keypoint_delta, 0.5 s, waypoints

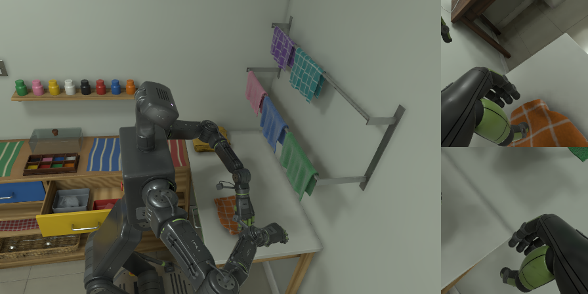R 308 1052 798, 25 95 19, 75 -32 58, 34, tips 15 22 124, 21 71 125, 4 71 125, -13 71 122, -28 73 109. L 191 1144 950, -2 100 8, -25 -8 96, 38, tips 15 -20 124, 21 -73 125, 4 -73 125, -13 -73 122, -27 -75 109. Base. Camera 1383, 6 60 79, 100 -10 0

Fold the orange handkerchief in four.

R497501510503497503489506490t500508499i500495499m500497500r500497500l500497500 L499487558492505466510497499t501491500i500506500m500504500r500505500l500505500 B500500500
